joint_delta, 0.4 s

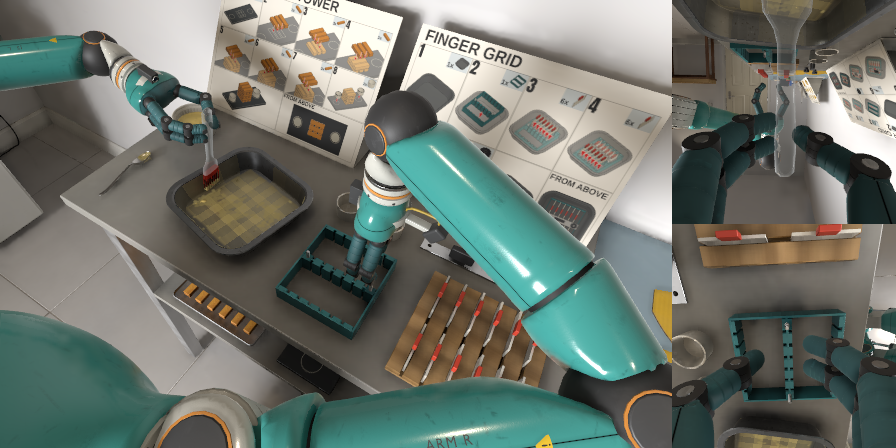R joints 128 101 -74 123 115 -98 -113, 400 -304 113, 0 1 -100, -97 24 0, 33, tips 0 -26 146, 12 24 147, -12 24 147. L joints 119 69 -85 87 -3 61 0, 529 22 169, -25 -94 -24, 96 -26 3, 12, tips 0 16 145, 12 -13 146, -12 -13 145. Torso joints 341. Camera 68 -328 594, 61 15 -78, 29 -96 4

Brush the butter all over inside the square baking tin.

R501500501499500499500501t500500500i500500500m500500500 L507597485656513442492488t500472485i500521490m500524488
